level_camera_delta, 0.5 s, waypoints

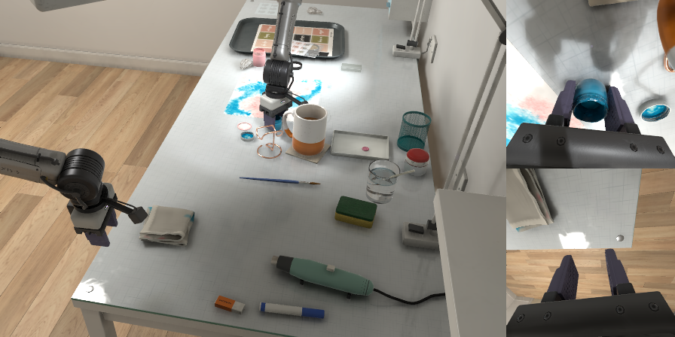R -304 746 753, 2 99 17, -14 17 -97, 40. L 77 867 1365, 0 100 1, -72 0 -69, 41. Base. Camera 889, 0 61 79, 100 -1 0

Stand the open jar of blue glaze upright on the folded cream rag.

R500500500 L500490500500500500496 B500500500
